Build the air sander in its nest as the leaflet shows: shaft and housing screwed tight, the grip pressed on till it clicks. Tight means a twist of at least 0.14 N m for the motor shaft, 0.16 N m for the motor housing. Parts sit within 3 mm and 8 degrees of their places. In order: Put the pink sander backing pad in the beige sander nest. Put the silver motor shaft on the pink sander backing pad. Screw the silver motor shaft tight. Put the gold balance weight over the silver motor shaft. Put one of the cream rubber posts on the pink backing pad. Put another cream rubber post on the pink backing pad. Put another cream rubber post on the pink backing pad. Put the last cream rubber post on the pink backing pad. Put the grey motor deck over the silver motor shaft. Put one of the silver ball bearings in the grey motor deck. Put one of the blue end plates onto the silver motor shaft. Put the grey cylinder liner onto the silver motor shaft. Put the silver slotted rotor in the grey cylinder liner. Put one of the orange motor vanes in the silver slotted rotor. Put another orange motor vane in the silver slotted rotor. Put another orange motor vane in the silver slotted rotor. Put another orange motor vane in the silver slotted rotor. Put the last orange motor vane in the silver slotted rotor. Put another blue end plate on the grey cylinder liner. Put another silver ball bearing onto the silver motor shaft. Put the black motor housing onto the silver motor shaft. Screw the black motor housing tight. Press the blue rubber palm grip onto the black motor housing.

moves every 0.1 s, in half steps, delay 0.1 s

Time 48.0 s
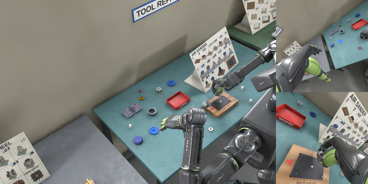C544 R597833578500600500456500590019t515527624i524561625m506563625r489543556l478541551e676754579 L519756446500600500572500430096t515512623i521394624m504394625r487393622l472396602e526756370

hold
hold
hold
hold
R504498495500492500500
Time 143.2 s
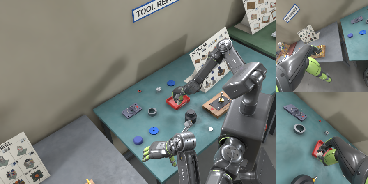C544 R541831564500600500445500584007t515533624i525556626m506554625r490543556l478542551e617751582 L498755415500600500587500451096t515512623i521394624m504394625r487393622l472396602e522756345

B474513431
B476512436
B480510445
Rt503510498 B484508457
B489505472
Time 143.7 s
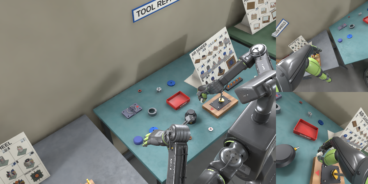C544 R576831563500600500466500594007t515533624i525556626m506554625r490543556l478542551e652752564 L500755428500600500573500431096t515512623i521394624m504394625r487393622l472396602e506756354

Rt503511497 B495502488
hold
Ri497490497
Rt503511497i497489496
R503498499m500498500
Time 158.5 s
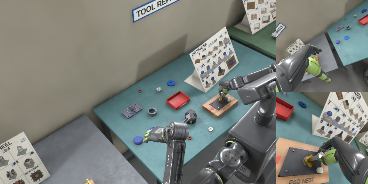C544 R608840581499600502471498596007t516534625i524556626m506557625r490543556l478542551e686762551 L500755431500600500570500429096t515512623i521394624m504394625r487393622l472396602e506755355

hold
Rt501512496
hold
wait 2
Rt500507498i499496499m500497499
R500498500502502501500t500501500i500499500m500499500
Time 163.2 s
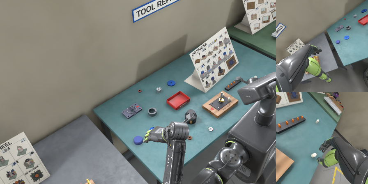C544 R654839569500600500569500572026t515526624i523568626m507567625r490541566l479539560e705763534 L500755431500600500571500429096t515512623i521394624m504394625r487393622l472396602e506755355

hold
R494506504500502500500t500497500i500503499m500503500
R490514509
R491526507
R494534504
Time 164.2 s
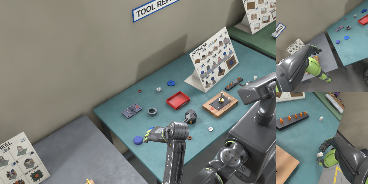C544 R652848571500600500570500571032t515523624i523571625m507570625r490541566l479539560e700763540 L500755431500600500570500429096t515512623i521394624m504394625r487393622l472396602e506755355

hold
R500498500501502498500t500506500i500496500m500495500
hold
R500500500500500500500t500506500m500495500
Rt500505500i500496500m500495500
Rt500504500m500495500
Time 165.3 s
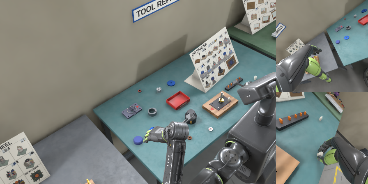C544 R652848571500600500570500571010t515534625i523560626m507558626r490541566l479539560e699763540 L500755431500600500570500429096t515512623i521394624m504394625r487393622l472396602e506755355

Rt500504499i500499500m499497499
Rt501510498i500499499m499494499l500500499
Rt501512498r500500497l500500497
Ri499497499m500495498
Rt500510497r500500497l501500497
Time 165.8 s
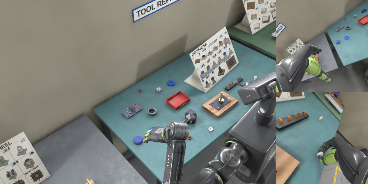C544 R652848571500600500570500571008t516534625i524559625m506557626r490541565l479539559e699763540 L500755431500600500571500429096t515512623i521394624m504394625r487393622l472396602e506755355

Ri499495498m500494497r500500497l501501497
hold
Rt500510497r500500497l500500498
Rt500511497i499496499r500501497l500500498
Rl500500498
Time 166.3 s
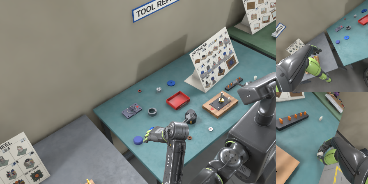C544 R652848571500600500570500571008t516535625i524558625m506557626r490540560l479539554e699763540 L500755431500600500570500429096t515512623i521394624m504394625r487393622l472396602e506755355

Rr500501498l500501498
R500496500m499493497r500501498
R498484499i499495498l500501499
R492468497500504500500t500512496l500501499
R474454495500512500500m500493497r499501499
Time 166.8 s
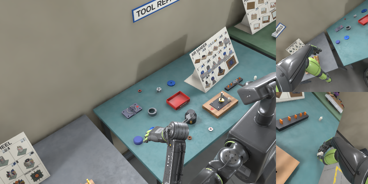C544 R651846571500600500571500571007t516535625i524558625m506557626r490542557l478541551e700763540 L500755431500600500570500429096t515512623i521394624m504394625r487393622l472396602e506755355

R451446493500520500500
R431442492500528500500t500512496l500501500
R416440491500534500500
R412442490498536499500
R415444489498538499500
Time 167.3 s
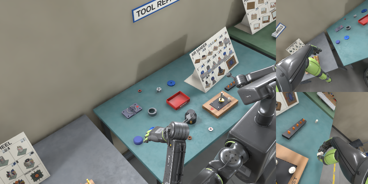C544 R638833569500600501584500555007t516535625i524558625m506557626r489543556l478542551e688761550 L500755431500600500571500429096t515512623i521394624m504394625r487393622l472396602e506755355

R420448491499538502500e407474541
R424452492499538502500e406454532
R427454491500538500500e408448525
R427452491500538500500e412448515
R427454491499538502500e417444507
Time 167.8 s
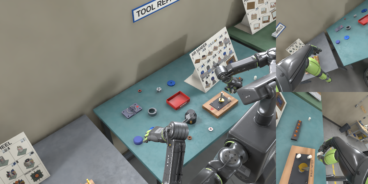C544 R614818567500600500598500518007t516535625i524559625m506557626r489543556l478542551e658749561 L500755431500600500571500429096t515512623i521394624m504394625r487393622l472396602e506755355

R429456492499538502500e420446499
R429456492499538502500e419454495
R431458492500536500500t499512496m500492496e426470493
R438470495500530500500e436486494
R448486496499524502500
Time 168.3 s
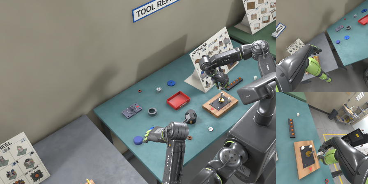C544 R594807565501600501599500483007t516535625i524559625m506557625r489543556l478542551e637739560 L500755431500600500571500429096t515512623i521394624m504394625r487393622l472396602e506755355

R466510499499522502500
R485538501499522502500
R499566504499526502500
R507588505499530502500
R509594503500530500500
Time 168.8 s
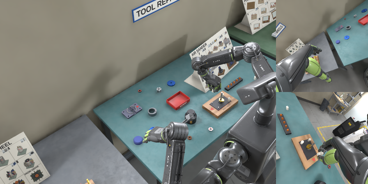C544 R587816565500600500592500461007t516535625i524558625m507557625r489543556l478542551e631747561 L500755431500600500570500429096t515512623i521394624m504394625r487393622l472396602e506755355

R509586503500526500500
R506566500501518503500
R504544499501510503500
R503520499500504500500
hold
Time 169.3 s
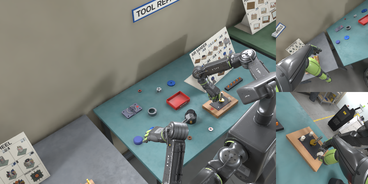C544 R588835566500600500583500445007t516535625i524558625m507557625r489543556l478542551e630755562 L500755431500600500570500429096t515512623i521394624m504394625r487393622l472396602e506755355

hold
hold
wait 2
R504498499
hold
hold
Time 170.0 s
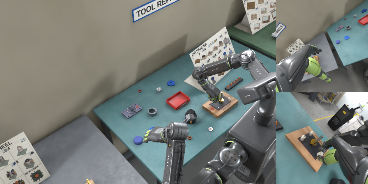C544 R588835566500600500583500445007t516535625i524558625m507557625r489543556l478542551e630755562 L500755431500600500571500429096t515512623i521394624m504394625r487393622l472396602e506755355

hold
R502500501
R501504503497500501500
R501508503496500501500
R501510503496500501500
R501510503
R502510501
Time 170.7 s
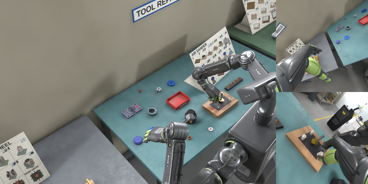C544 R588837566500600497583498445007t516535625i524558625m507557625r489543556l478542551e629757562 L500755431500600500570500429096t515512623i521394624m504394625r487393622l472396602e506755355

R503510499
R503510499
R502510501
R502510501
R503506499
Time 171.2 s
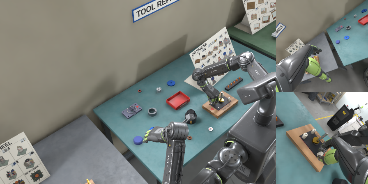C544 R588840566500600497583498445007t516535625i524558625m507557625r489543556l478542551e629759562 L500755431500600500570500429096t515512623i521394624m504394625r487393622l472396602e506755355

R503502499
R502498501
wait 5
Rt499506498i499498499m500496498
Rt500499500i500499500m500499500
Rt500498500i500502500m500502500
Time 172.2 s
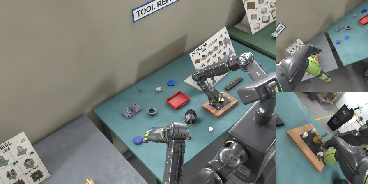C544 R588841567500600497583498445008t516535625i524559625m507557625r489543556l478542551e628759562 L500755431500600500571500429096t515512623i521394624m504394625r487393622l472396602e506755355

Rt500496500i500504500m500504500
Rt500492500i500509500m500511500r500499502l500499501
Rt499493500i500509500m500511500r500499504l501498505
Rt499496500i500504500m500507500l500499503
Rm500501500r500499506l501499505
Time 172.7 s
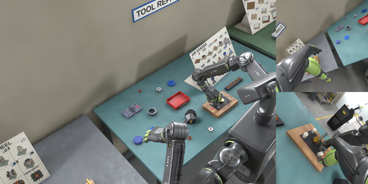C544 R588841567500600497583499445025t516527625i524567625m507567626r490542558l478541553e628759562 L500755431500600500570500429096t515512623i521394624m504394625r487393622l472396602e506755355

R503496499l501499504
R503482499r500499504
R502468501l500499502
R501460504r500500502
R496460511500496500500
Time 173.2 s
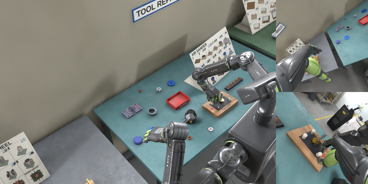C544 R588836567500600497583499445026t515526625i524567625m507568625r490540565l478539559e630756562 L500755431500600500570500429096t515512623i521394624m504394625r487393622l472396602e506755355

R489466536500492500500l501500501
R485474560500490500500
R492480578500488500500
R502486584500486500500
R522490582500484500500
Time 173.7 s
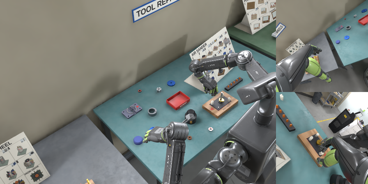C544 R585829581500600497588499452026t515526625i524567625m507568625r490541566l479539560e622756561 L500755431500600500571500429096t515512623i521394624m504394625r487393622l472396602e506755355

R540492580502482501500
R557496578504480501500
R569498573503480499500
R582500567503478499500
R589504559502476501500
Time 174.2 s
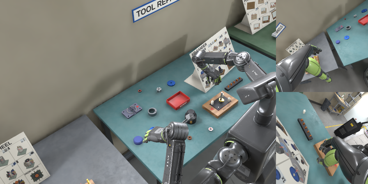C544 R596828601500600497594499466026t515526625i524567625m507568625r490541566l479539560e624757561 L500755431500600500570500429096t515512623i521394624m504394625r487393622l472396602e506755355

R596504551502474501500
R600504546502474501500e570482506
R605506539502474501500e575486505
R604506535502476501500e582500502
R606508529502476501500e591508496
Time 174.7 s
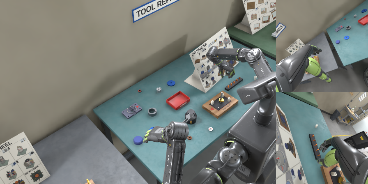C544 R625830616500600498600500492026t515526625i524567625m507568625r490541566l479539560e647755563 L500755431500600500570500429096t515512623i521394624m504394625r487393622l472396602e506755355

R608508526502476501500e593512490
R606510523502476501500
R608512519503478499500
R607512515503480499500e580516478
R606514512502480501500
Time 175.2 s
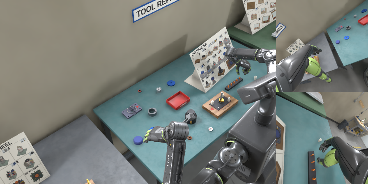C544 R654833623500600499599500514026t515526625i524567625m507568625r490541566l479539560e670758559 L500755431500600500571500429096t515512623i521394624m504394625r487393622l472396602e506755355

R598516510500484500500
R585518507500486500500
R560520504502490501500
R536518500
R515510499501498498500
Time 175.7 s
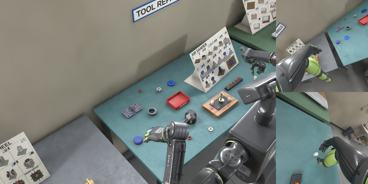C544 R675838625499600499596501526026t515526625i524567625m507568625r490541566l479539560e681760554 L500755431500600500570500429096t515512623i521394624m504394625r487393622l472396602e506755355

R505502498
hold
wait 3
R499496497
hold
R499496496
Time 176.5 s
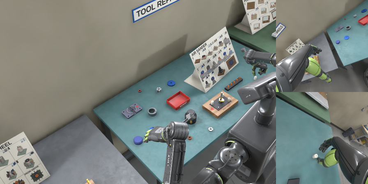C544 R677839625500600499596500527026t515526625i524567625m507568625r490541566l479539560e681761554 L500755431500600500570500429096t515512623i521394624m504394625r487393622l472396602e506755355

hold
hold
hold
R497514503502500501500t500497500i500503501m500503500
R494530506
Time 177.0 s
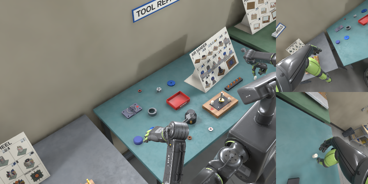C544 R676840625500600500596500527028t515525625i524568625m507568626r490541566l479539560e681761554 L500755431500600500570500429096t515512623i521394624m504394625r487393622l472396602e506755355

R494538504i500502500
R497536501
R500520500
R501504498
hold
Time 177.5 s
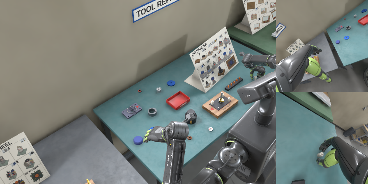C544 R676848626500600500596500527032t515523625i524570625m507571626r490541566l479539560e677763556 L500755431500600500570500429096t515512623i521394624m504394625r487393622l472396602e506755355

hold
Rt500507500i500495500m500494500
hold
Rt500506500i500495500m500494500
Rt500505500i500495500m500494500
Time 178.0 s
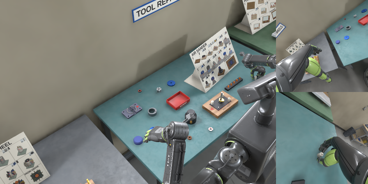C544 R676848626500600500596500527020t515529625i524565625m507565626r490541566l479539560e677763556 L500755431500600500571500429096t515512623i521394624m504394625r487393622l472396602e506755355

Rt500505500i500495500m500494500
Rt500505500i500495500m500494500
Rt500505500i500495500m500494500
Rt500501499i500495500m500499499
Ri500494500
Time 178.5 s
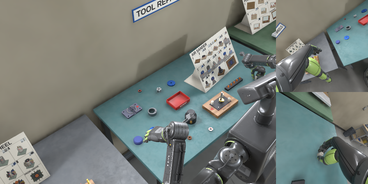C544 R676848626500600500596500527010t515533625i524558626m507559626r490541566l479539560e677763556 L500755431500600500570500429096t515512623i521394624m504394625r487393622l472396602e506755355

Rt500504499i500499500m499497499
Rt501509498i499499499m499494499r500500499l500500499
Rt501513497i499498498m499493498r500500497l500500497
Ri499496498l501500497
Rr500500497
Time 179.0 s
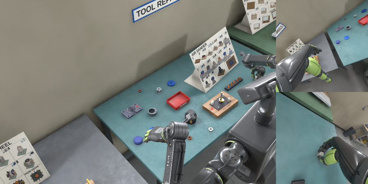C544 R676848626500600500596500527008t515535625i524557625m506558626r490541564l479539557e677763556 L500755431500600500570500429096t515512623i521394624m504394625r487393622l472396602e506755355

Rt500510497r500500497l501501497
Ri499495498
Rr500500497l500500498
Rt500511497r500501497l500500498
Rl500500498
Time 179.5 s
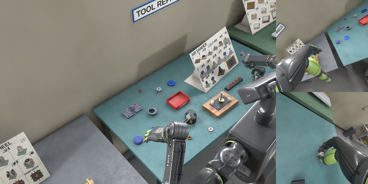C544 R676848626500600500596500527007t515535625i524557625m506558626r490541560l479539554e677763556 L500755431500600500570500429096t515512623i521394624m504394625r487393622l472396602e506755355

Rr500501497l500501498
hold
R501496498
R499484497r500501499l500501499
R496470494
R484458486
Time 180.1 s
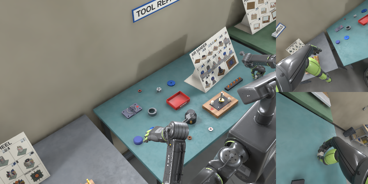C544 R675845626500600500596500527007t515535625i524557625m506558626r490542556l478541551e678762555 L500755431500600500571500429096t515512623i521394624m504394625r487393622l472396602e506755355

R466454475
R447452464m500493497r500501499l500501500
R433454455t500513496i498494499
R424456450
R419460446i499494498
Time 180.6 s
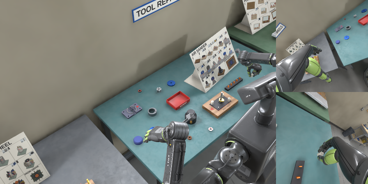C544 R661833616500600501596500527007t515535625i523557626m506558626r490543556l478542551e682759553 L500755431500600500571500429096t515512623i521394624m504394625r487393622l472396602e506755355

R418462443
R419464441
R417466441
R417470441
R418472439e462482516
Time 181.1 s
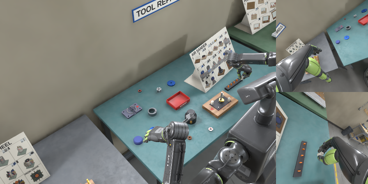C544 R638824601500600501596500527007t515535625i524556625m506558626r490543556l478542551e677757556 L500755431500600500570500429096t515512623i521394624m504394625r487393622l472396602e506755355

R418472439e458480517
R418472437500498500500e449484518
R418474437e445482517
R421474436e437474516
R422474434497500501500e428462512
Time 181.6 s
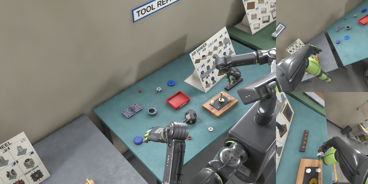C544 R616817584500600501596500528007t515535625i524556625m506558626r490543556l478542551e663751561 L500755431500600500571500429096t515512623i521394624m504394625r487393622l472396602e506755355

R423478430e427458508
R425480429e423456502
R432486429e426464499
R441492432
R458504440
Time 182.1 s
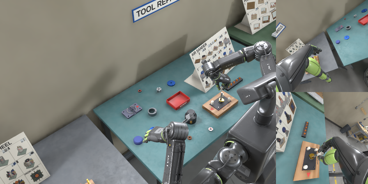C544 R597813566500600501596500528007t515535625i524556625m506558626r490543556l478542551e643742561 L500755431500600500571500429096t515512623i521394624m504394625r487393622l472396602e506755355

R476520449
R497542461
R511560474
R517572487
R515572495
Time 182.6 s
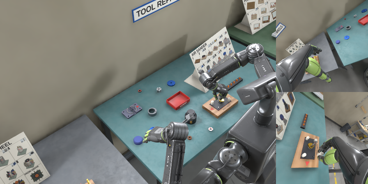C544 R595823556500600500596500528007t515535625i524556625m506558626r490543556l478542551e637746562 L500755431500600500570500429096t515512623i521394624m504394625r487393622l472396602e506755355

R509558499
R504538499
R503518499
hold
hold
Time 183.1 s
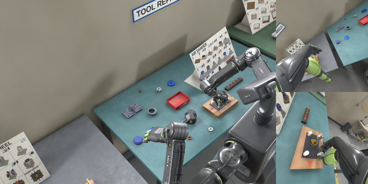C544 R596835556500600500596500528007t515535625i524556625m506558626r490543556l478542551e636753563 L500755431500600500570500429096t515512623i521394624m504394625r487393622l472396602e506755355

hold
hold
R504500501
hold
R504500501
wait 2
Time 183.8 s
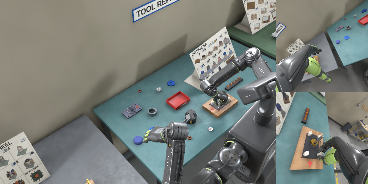C544 R596835556500600500596500528007t515535625i524556625m506558626r490543556l478542551e636753563 L500755431500600500571500429096t515512623i521394624m504394625r487393622l472396602e506755355

hold
R503500499501500498500
R503504499501498496500e482500498
R501508498502498494500e482498498
R501510498502500494500
R503512499
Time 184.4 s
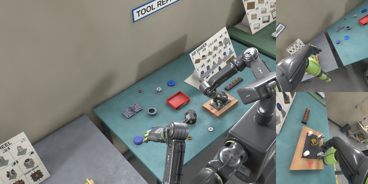C544 R596837556504600501596496528007t515535625i524556625m506558626r490543556l478542551e633753562 L500756431500600500571500429096t515512623i521394624m504394625r487393622l472396602e506756355

R502508501
R502510501
R502510501i498494498
R503512499
R504510499
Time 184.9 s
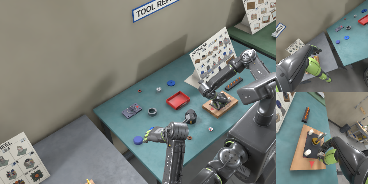C544 R596840556504600501596496528007t514535625i524557625m506558626r490543556l478542551e631755562 L500755431500600500570500429096t515512623i521394624m504394625r487393622l472396602e506756355

hold
R503498499
hold
hold
hold
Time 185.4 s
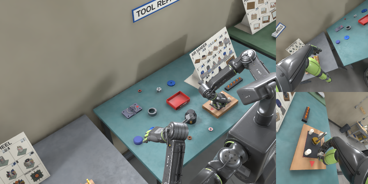C544 R596841556504600501596496528007t514535625i524557625m506558626r490543556l478542551e631755562 L500755431500600500571500429096t515512623i521394624m504394625r487393622l472396602e506756355

hold
hold
R504500501t500509497i499495498m500495497
Rt500503499i500499499m500498499
Rt500499500i500501500m500501500
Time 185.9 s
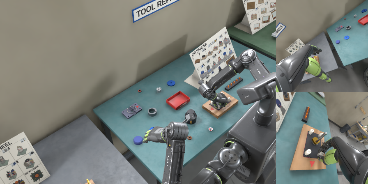C544 R596841556504600501596496528008t514534625i524557625m506558626r490543556l478542551e632755562 L500755431500600500570500429096t515512623i521394624m504394625r487393622l472396602e506756355

Rt500497500i500504500m500504500
Rt500495500i500506500m500506500r500500501
Rt501491500i500511500m500511500r500499502l500500503
Rt501494500i500508501m500507500r500498506l501498505
Ri500504500r500499503l501497506
